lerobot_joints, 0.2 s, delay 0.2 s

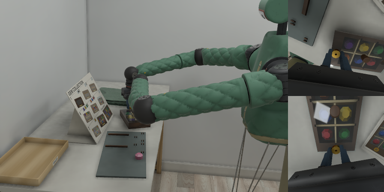R joints 71 62 -82 99 -101 82 -88, 773 -435 58, 1 0 -100, 82 58 1, 24. L joints 75 4 -89 87 -106 89 105, 696 -258 59, 1 0 -100, 37 -93 0, 24. Torso joints 688. Base. Camera 477 1511 758, 10 -95 -30, -99 -12 3
{"right_j1.pos": 70.5, "right_j2.pos": 61.5, "right_j3.pos": -81.7, "right_j4.pos": 98.8, "right_j5.pos": -101.2, "right_j6.pos": 82.0, "right_j7.pos": -87.9, "right_grip.pos": 22, "left_j1.pos": 74.6, "left_j2.pos": 3.5, "left_j3.pos": -89.3, "left_j4.pos": 87.1, "left_j5.pos": -106.3, "left_j6.pos": 88.6, "left_j7.pos": 105.4, "left_grip.pos": 22, "t1.pos": 688.0, "forward.pos": 0.0, "left.pos": 0.0, "turn_left.pos": 0.0}

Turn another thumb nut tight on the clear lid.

{"right_j1.pos": 67.8, "right_j2.pos": 61.4, "right_j3.pos": -78.1, "right_j4.pos": 98.8, "right_j5.pos": -102.0, "right_j6.pos": 83.1, "right_j7.pos": -35.8, "right_grip.pos": 13, "left_j1.pos": 77.8, "left_j2.pos": 3.4, "left_j3.pos": -93.0, "left_j4.pos": 87.0, "left_j5.pos": -102.9, "left_j6.pos": 85.5, "left_j7.pos": 53.6, "left_grip.pos": 13, "t1.pos": 688.0, "forward.pos": 0.1, "left.pos": 0.0, "turn_left.pos": 0.0}
